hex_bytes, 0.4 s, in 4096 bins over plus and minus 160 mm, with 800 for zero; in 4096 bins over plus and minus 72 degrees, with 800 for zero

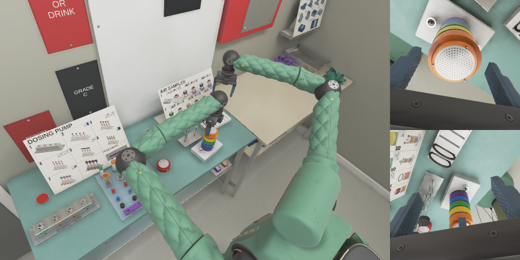R 266 872 1066, -2 99 -14, 99 0 -14, 94. L 206 956 862, 0 100 0, 44 0 90, 88. Base. Camera 1152, 9 75 66, 99 -12 0

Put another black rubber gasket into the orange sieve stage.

8A8830A28838747934262A5560255B80380085F5C6800800800
